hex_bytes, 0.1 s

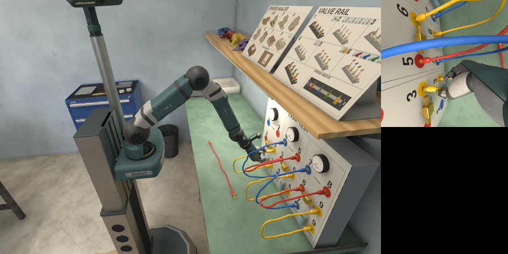R 362 728 896, 78 32 53, -2 87 -49, 13, tips 15 37 125, 15 86 126, 6 44 75. Base. Camera 909, -3 52 86, 100 6 0

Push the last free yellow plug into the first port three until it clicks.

800800800800800800F207FF819802800800800800800800800800800
